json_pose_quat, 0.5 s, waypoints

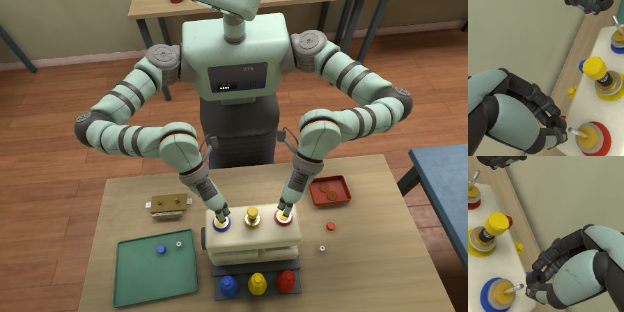R 567 -86 292, 0 -1 -100, 87 50 0, 12, tips 12 27 105, 20 52 105, 5 52 105. L 567 83 293, 0 0 -100, -86 50 0, 12, tips 13 -26 105, 20 -50 106, 5 -51 105. Base. Camera 817 -31 903, -55 -1 -83, 7 100 -6
{"right": {"position": [0.567, -0.086, 0.292], "rotation": [0.002, 0.499, 0.866, -0.002], "gripper": 0.012, "thumb": [0.012, 0.027, 0.105], "index": [0.020, 0.052, 0.105], "middle": [0.005, 0.052, 0.105]}, "left": {"position": [0.567, 0.083, 0.293], "rotation": [0.001, 0.498, -0.867, -0.002], "gripper": 0.012, "thumb": [0.013, -0.026, 0.105], "index": [0.020, -0.050, 0.106], "middle": [0.005, -0.051, 0.105]}, "base": [0.000, 0.000, 0.000]}

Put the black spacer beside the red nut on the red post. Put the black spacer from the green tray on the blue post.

{"right": {"position": [0.566, -0.087, 0.276], "rotation": [0.012, 0.499, 0.866, 0.008], "gripper": 0.000, "thumb": [0.013, 0.035, 0.102], "index": [0.020, 0.049, 0.104], "middle": [0.005, 0.049, 0.104]}, "left": {"position": [0.567, 0.083, 0.276], "rotation": [0.000, 0.498, -0.867, -0.001], "gripper": 0.000, "thumb": [0.014, -0.033, 0.103], "index": [0.019, -0.046, 0.104], "middle": [0.006, -0.049, 0.105]}, "base": [0.000, -0.001, 0.000]}
